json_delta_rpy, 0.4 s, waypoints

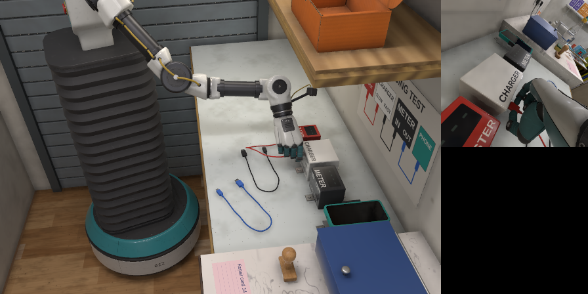R 435 -650 36, 10 -2 -100, -20 -98 0, 5, tips 18 33 106, 18 60 108, 6 45 62, -10 44 55, -22 42 51. Base. Camera -119 -1512 907, 26 73 -63, 93 -37 -4

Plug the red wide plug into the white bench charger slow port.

{"arm": {"position": {"x": 9.8, "y": -2.4, "z": 2.4}, "rotation": {"roll": -0.2, "pitch": -0.2, "yaw": -9.9}, "grip": 0.00, "thumb": {"thumb_x": 1.2, "thumb_y": 13.0, "thumb_z": -7.0}, "index": {"index_x": 3.0, "index_y": -14.0, "index_z": -7.9}, "middle": {"middle_x": 0.0, "middle_y": -0.7, "middle_z": 0.4}, "ring": {"ring_x": -0.1, "ring_y": -0.2, "ring_z": 0.1}, "little": {"little_x": 0.5, "little_y": -0.3, "little_z": 0.4}}}
